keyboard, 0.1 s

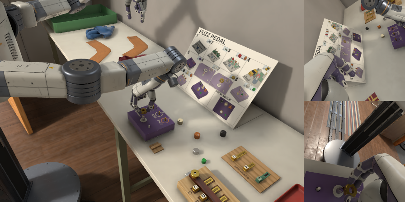R -25 540 673, 0 100 0, -99 0 -13, 18, tips 16 29 124, 24 61 125, 6 63 125, -10 42 56, -22 41 51. L -68 304 1030, 0 100 0, -79 0 62, 38, tips 15 -11 124, 15 -83 126, 7 -44 74, -10 -40 66, -21 -39 60. Base. Camera 627, 1 60 80, 100 -1 0

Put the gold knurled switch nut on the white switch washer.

R> s1 x15 L> x1
